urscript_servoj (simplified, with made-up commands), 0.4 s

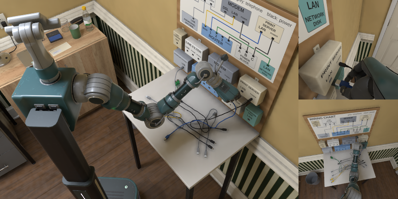R joints 14 31 63 99 -26 -91 74, 236 -745 260, 36 -42 -84, -77 -64 -1, 3, tips 18 34 124, 16 60 126, 7 45 63, -10 43 56, -22 42 51. Torso joints 865. Base. Camera -626 -485 1248, 64 11 -76, 8 -99 -8
servoj([0.2458, 0.5352, 1.0959, 1.7285, -0.4551, -1.5876, 1.3001])
rq_move(248)
set_thumb([0.018, 0.034, 0.124])
set_index([0.016, 0.060, 0.126])
set_middle([0.007, 0.045, 0.063])
set_ring([-0.010, 0.043, 0.056])
set_little([-0.022, 0.042, 0.051])
set_torso([0.865])
set_base([0.000, 0.000, 0.0000])

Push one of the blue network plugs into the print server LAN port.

servoj([0.2087, 0.5163, 1.0692, 1.7285, -0.4803, -1.4829, 1.3203])
rq_move(255)
set_thumb([0.018, 0.044, 0.121])
set_index([0.018, 0.049, 0.122])
set_little([-0.021, 0.041, 0.051])
set_base([0.000, 0.000, 0.0001])
